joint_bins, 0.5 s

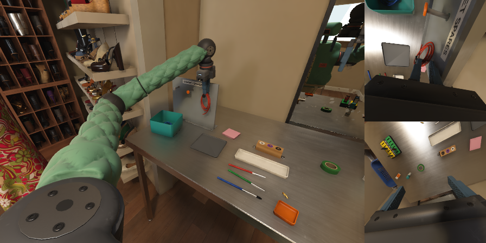R joints 120 12 -101 66 -62 98 -127, 877 52 413, 0 0 -100, 0 100 0, 110. L joints 76 68 -52 95 81 -109 -57, 767 586 244, 14 3 -99, 97 17 14, 19. Torso joints 578. Camera 125 73 513, 59 64 -49, 74 -67 0

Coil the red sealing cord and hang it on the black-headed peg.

128 128 128 128 128 128 128 255 149 132 117 131 139 119 132 44 128
